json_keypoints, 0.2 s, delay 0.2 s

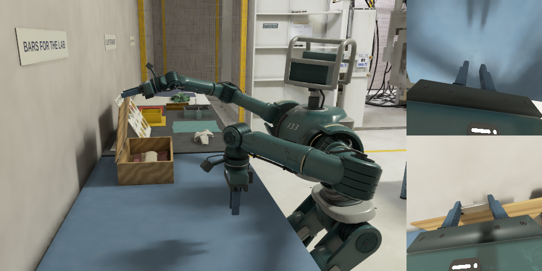R 729 -294 341, 97 1 -26, 1 -100 0, 60. L 368 315 112, 1 0 -100, 0 -100 0, 26. Base. Camera 531 1151 563, -9 -96 -28, -100 9 0
{"right": {"points": [613.0, -294.7, 371.5, 728.7, -254.1, 340.5, 729.1, -333.9, 340.5]}, "left": {"points": [366.5, 315.3, 232.0, 368.0, 292.1, 112.1, 368.1, 337.6, 112.0]}, "base": [0.0, 0.0, 0.000]}

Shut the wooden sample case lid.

{"right": {"points": [544.3, -296.8, 356.0, 656.3, -260.3, 314.1, 657.2, -330.1, 314.1]}, "left": {"points": [367.0, 315.1, 232.1, 368.4, 292.0, 112.1, 368.5, 337.5, 112.0]}, "base": [-0.1, 0.0, 0.000]}
